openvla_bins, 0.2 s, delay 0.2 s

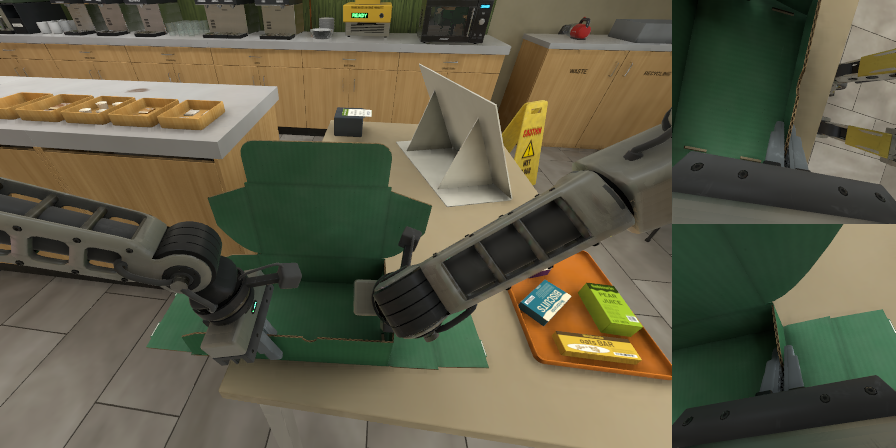R 84 128 508, 3 22 97, 100 3 -4, 3. L -93 189 435, 31 73 60, -6 65 -76, 3. Base. Head 0 40. Camera 1241, 0 -77 -64

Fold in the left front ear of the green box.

128 128 128 128 128 128 0 128 128 127 128 129 128 92 128 128 128 128 128
